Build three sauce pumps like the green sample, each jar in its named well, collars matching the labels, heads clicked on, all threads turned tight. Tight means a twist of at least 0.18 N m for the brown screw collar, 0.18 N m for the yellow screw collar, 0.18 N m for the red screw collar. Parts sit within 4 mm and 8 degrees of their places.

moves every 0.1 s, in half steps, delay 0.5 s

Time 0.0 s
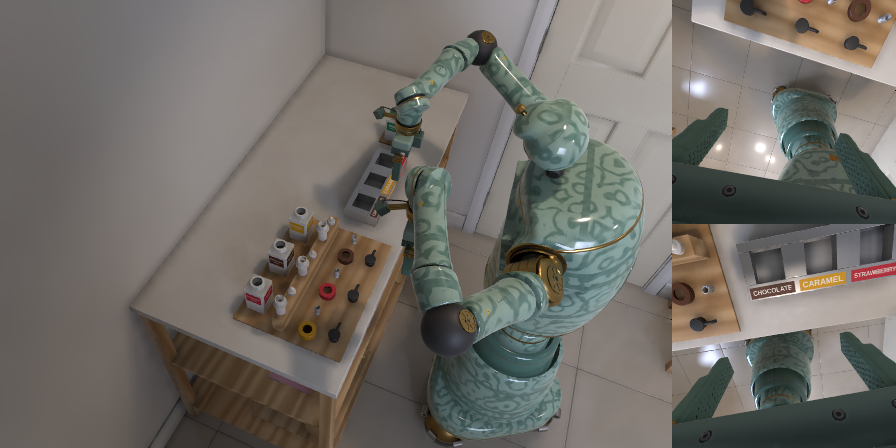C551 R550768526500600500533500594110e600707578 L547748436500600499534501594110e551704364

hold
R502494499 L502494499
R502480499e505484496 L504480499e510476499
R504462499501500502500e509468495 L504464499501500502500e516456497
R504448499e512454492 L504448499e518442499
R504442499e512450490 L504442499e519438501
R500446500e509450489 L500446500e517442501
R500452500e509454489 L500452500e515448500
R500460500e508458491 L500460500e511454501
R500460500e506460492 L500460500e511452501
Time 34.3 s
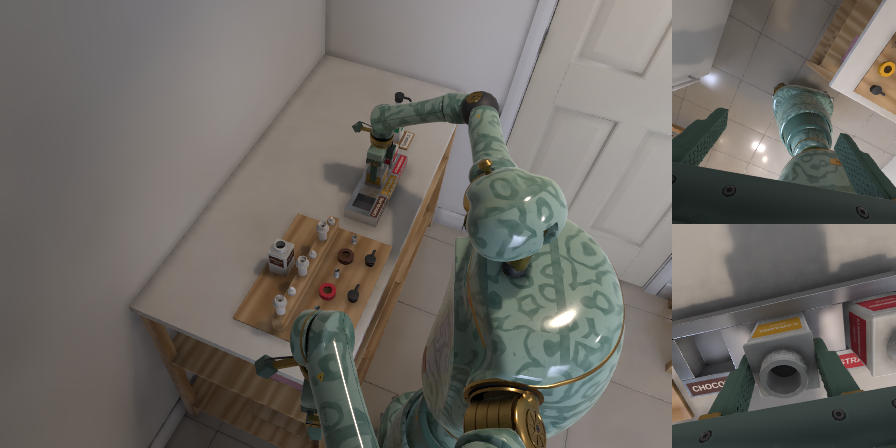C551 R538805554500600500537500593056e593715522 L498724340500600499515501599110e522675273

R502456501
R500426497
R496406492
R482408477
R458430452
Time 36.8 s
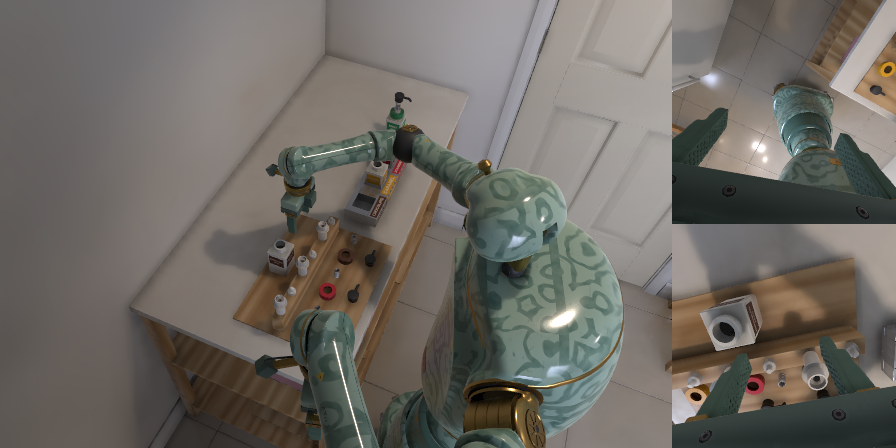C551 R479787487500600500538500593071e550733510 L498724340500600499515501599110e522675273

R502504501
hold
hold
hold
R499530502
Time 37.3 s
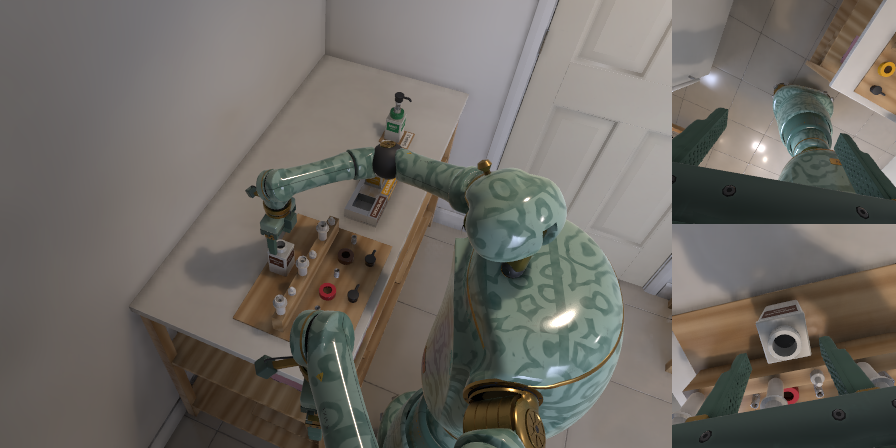C551 R469792475500600500538500593071e537737499 L498724340500600499515501599110e522675273

R498558503
R499566502
R500550500
R503528500
hold
hold
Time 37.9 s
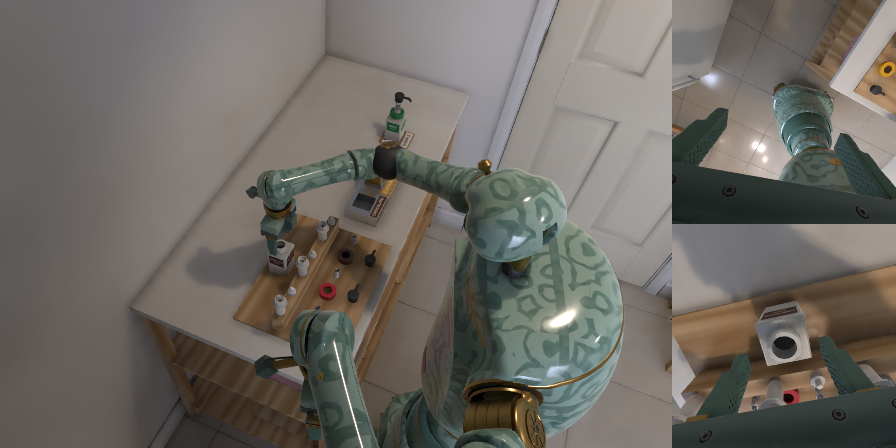C551 R469795476500600500538500593071e537738499 L498724340500600499515501599110e522675273

hold
R500500500500500500479
hold
hold
hold
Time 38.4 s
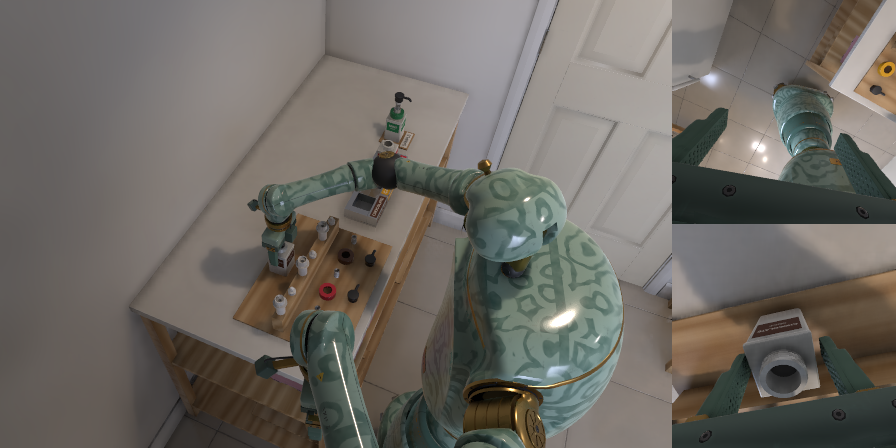C551 R469806476500600500538500593071e538743496 L498724340500600499515501599110e522675273

R500484500
R500456500
R500426500
R503402500
R505392504
R509390512
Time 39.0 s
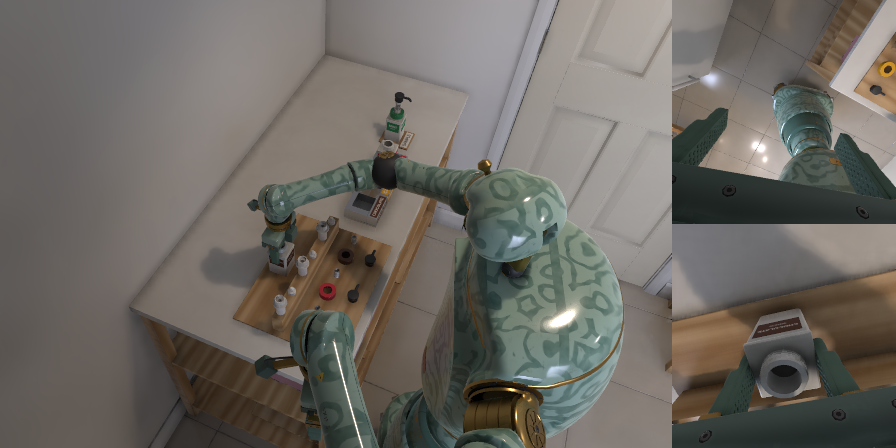C551 R469806476500600500538500593055e537743496 L498724340500600499515501599110e522675273

R525408531
R547436557
R565466578
R573488586
R575500587
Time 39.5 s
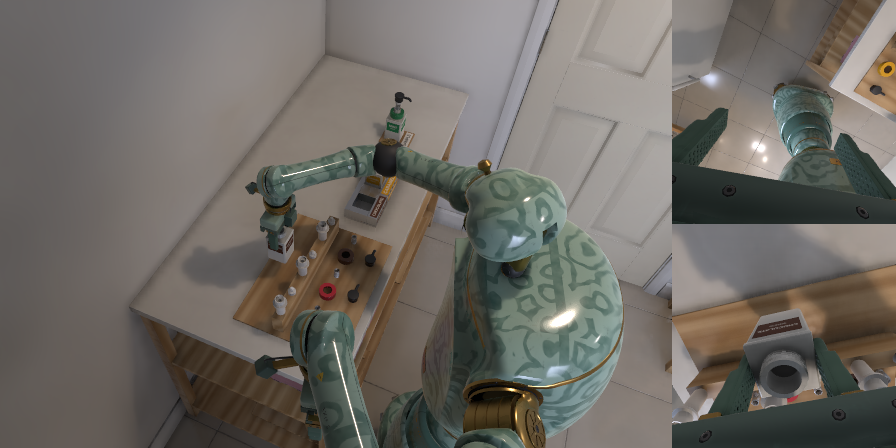C551 R469787476499600500538500593056e537735500 L498724340500600499515501599110e522675273

R577502584
R578504580
R582504578
R583504576
R585504573
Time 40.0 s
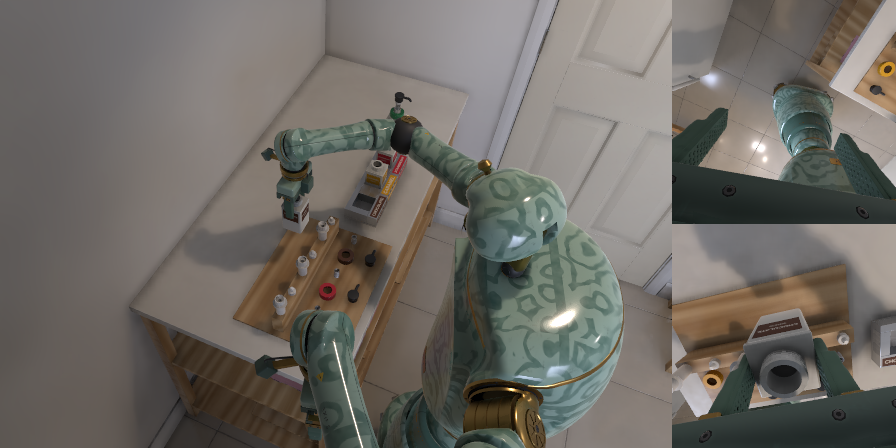C551 R481772491499600500538500593056e549726511 L498724340500600499515501599110e522675273

R588504570
R592506568
R590518564500502500500
R584538557
R564560545
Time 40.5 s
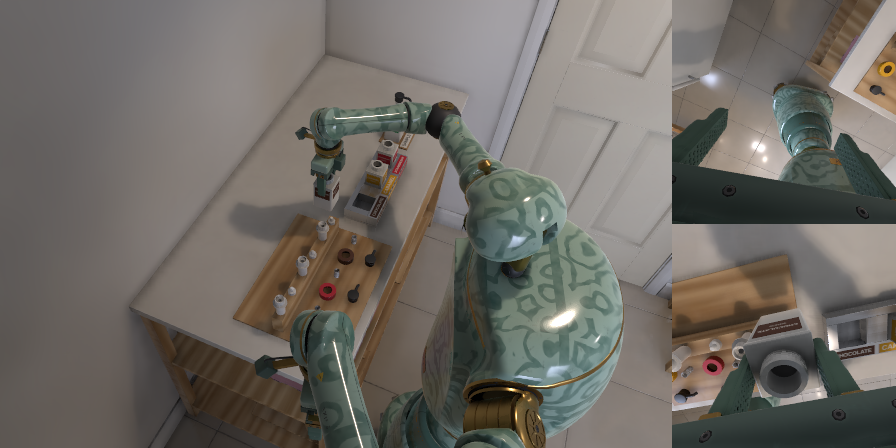C551 R501773511500600500538500593056e573721520 L498724340500600499515501599110e522675273

R537580527
R514582511
R504566501
R500540500
R501516498
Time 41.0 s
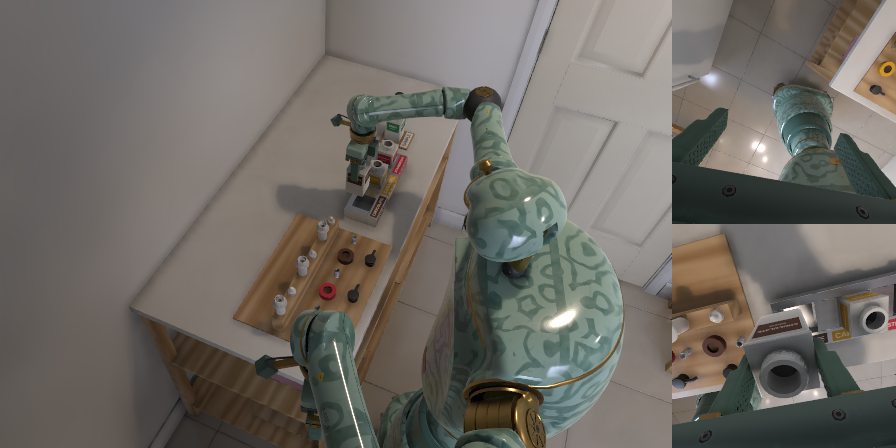C551 R524778528500600500538500592056e595710522 L498724340500600499515501599110e522675273

hold
hold
hold
R497500500
R497504500
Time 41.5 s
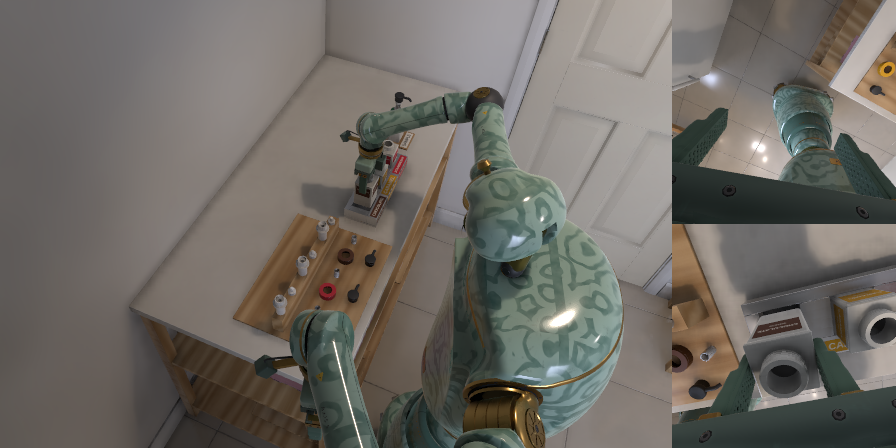C551 R529795532500600500538500592056e595712522 L498724340500600499515501599110e522675273

R499504502500498500500
R500504500
R500506500
R501508498
hold
hold
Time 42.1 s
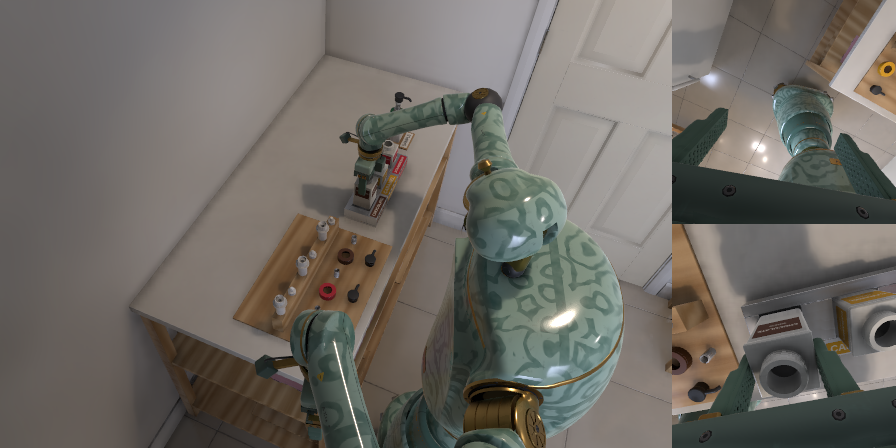C551 R528796532500600500538500592056e594712522 L498724340500600499515501599110e522675273

hold
R502514501
R502526501
R500532500
R500526500
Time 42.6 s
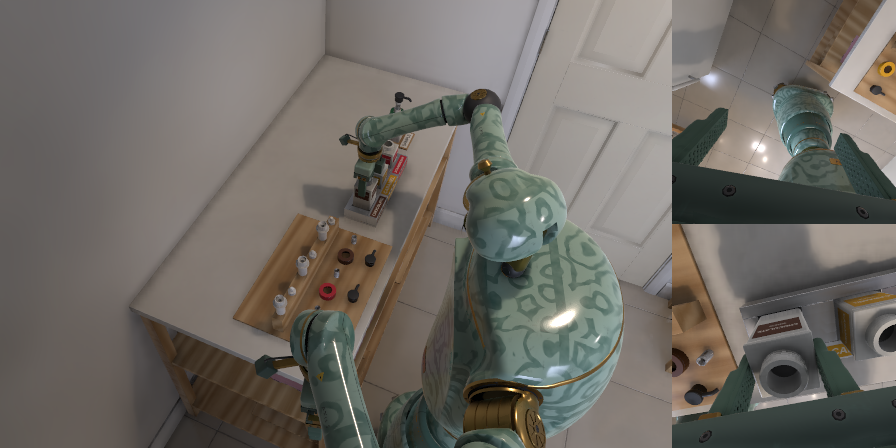C551 R528798532500600500538500593056e594713522 L498724340500600499515501599110e522675273

R500518500
R501510498
hold
hold
hold
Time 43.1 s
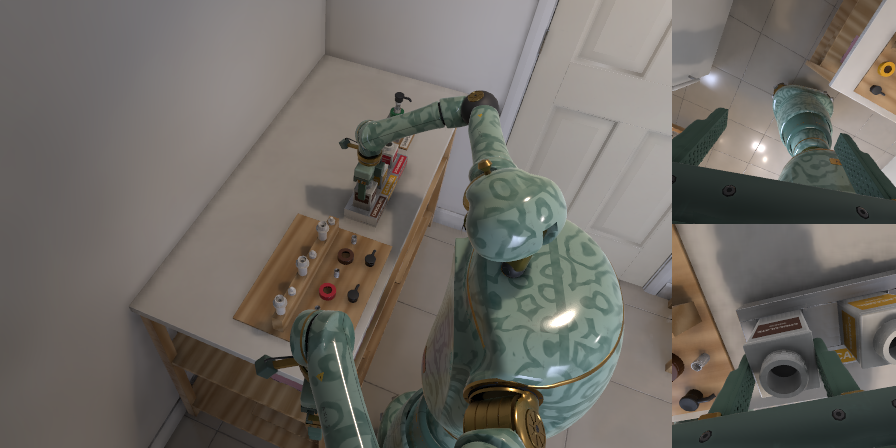C551 R528802532500600500537500593056e592715522 L498724340500600499515501599110e522675273

R500498500500500500514
hold
hold
hold
R500486500
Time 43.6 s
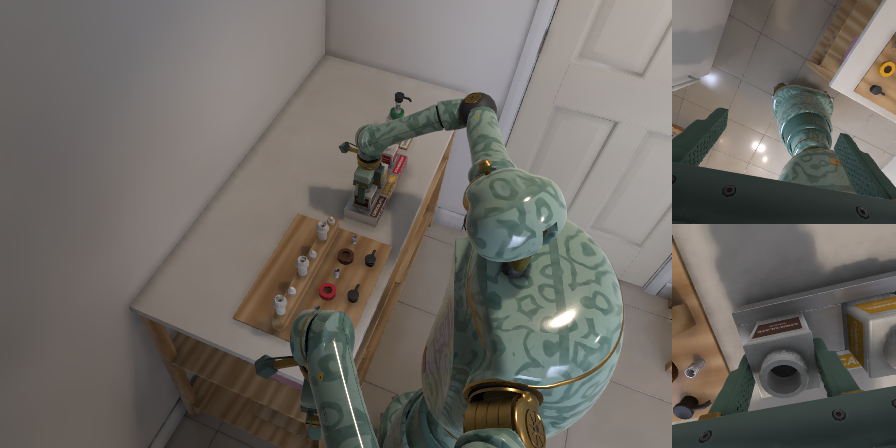C551 R529805532500600500538500593056e591716522 L498724340500600499515501599110e522675273

R500462500
R501434498
R501412498
R489410484
R471424459
R452448437
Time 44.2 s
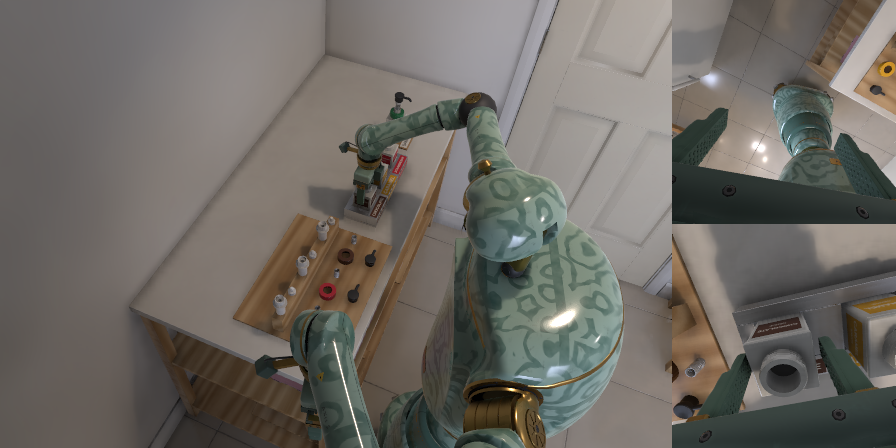C551 R528804532500600500538500593070e592716522 L498724340500600499515501599110e522675273

R441474424
R436492418
R437502416
R437504416
R437504416e424538489
